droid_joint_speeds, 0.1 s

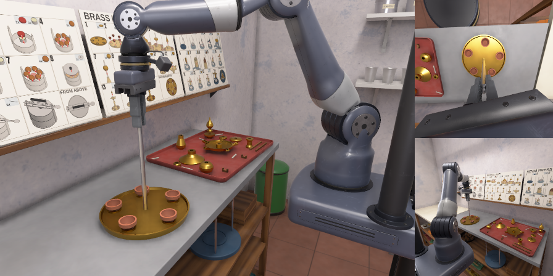R joints -40 40 54 0 85 22, 484 351 252, 1 0 -100, -30 95 0, 12. Torso joints 479. Base. Camera 1 829 427, 49 -81 -31, -85 -52 0

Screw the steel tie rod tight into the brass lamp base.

[0.00, 0.00, -0.01, -0.01, 0.01, 2.21, 1.00, 0.000, 0.000, 0.000, 0.00]
